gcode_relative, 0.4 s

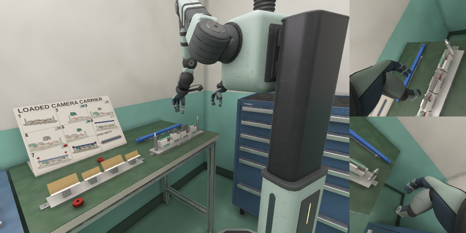R 447 -154 181, 0 0 -100, 100 0 0, 46, tips 13 10 105, 20 69 105, 5 68 105, -8 34 56. L 444 109 176, -2 1 -100, -100 1 2, 45, tips 12 -11 104, 20 -68 106, 5 -68 105, -8 -34 55. Base. Camera -375 564 391, 86 -44 -25, -47 -88 -4

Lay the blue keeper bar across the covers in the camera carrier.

T2 G91 G1 X0.0 Y0.0 Z0.0 A0.0 B0.0 C0.0 S45.4
M100 (base) 35.8 -2.9 12.7
